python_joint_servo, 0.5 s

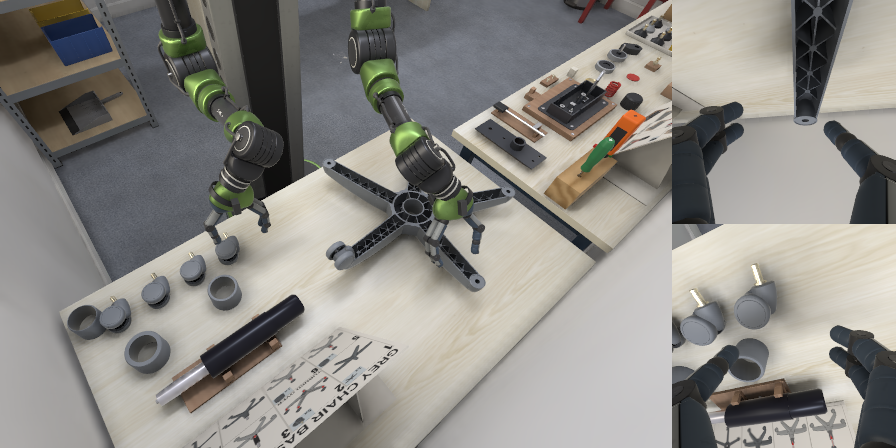R joints -8 -4 106 -44 -100 -87, 456 -252 115, 12 -4 -99, 2 100 -4, 90, tips 0 -54 145, 12 52 147, -12 53 147. L joints -12 19 72 -48 -65 -61, 720 165 126, 61 -9 -79, 15 99 0, 79, tips 0 49 145, 12 -47 147, -12 -48 147. Torso joints 656. Base. Camera 967 -295 855, -49 28 -83, 44 90 4
right.servo_j([-0.140, -0.077, 1.854, -0.762, -1.738, -1.513])
right.gripper.move(0.090)
right.move_thumb(0.000, -0.054, 0.145)
right.move_index(0.012, 0.052, 0.147)
right.move_middle(-0.012, 0.053, 0.147)
left.servo_j([-0.211, 0.336, 1.248, -0.833, -1.132, -1.062])
left.gripper.move(0.079)
left.move_thumb(0.000, 0.049, 0.145)
left.move_index(0.012, -0.047, 0.147)
left.move_middle(-0.012, -0.048, 0.147)
torso.move(0.656)
base.move(0.000, 0.000, 0.000)

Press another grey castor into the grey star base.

right.servo_j([0.010, 0.039, 1.628, -0.714, -1.851, -1.711])
right.move_index(0.012, 0.053, 0.146)
right.move_middle(-0.012, 0.053, 0.146)
left.servo_j([-0.197, 0.389, 1.167, -0.878, -1.211, -0.953])
left.gripper.move(0.080)
left.move_thumb(0.000, 0.049, 0.146)
left.move_index(0.012, -0.048, 0.147)
